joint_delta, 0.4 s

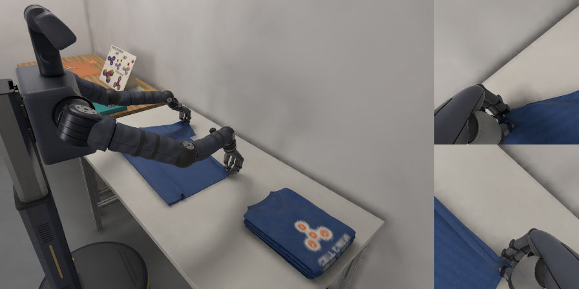R joints 63 20 -72 50 58 -62 23, 669 -173 32, -30 -4 -95, 94 13 -31, 0, tips 18 47 121, 23 59 126, 4 55 124, -12 53 122, -28 54 109. L joints 50 28 -40 46 37 -47 16, 723 355 29, 2 0 -100, -99 -12 -1, 0, tips 16 -46 121, 20 -61 125, 4 -59 124, -12 -55 122, -28 -57 109. Torso joints 751. Base. Camera -37 -1074 876, 49 70 -52, 83 -55 5

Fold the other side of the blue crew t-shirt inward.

R500502500504500498502500t501522488i497480492m500495497r500500500l500500500 L498504501511495496508500t503477488i499518493m501508497r500501500l500500500 B500500500
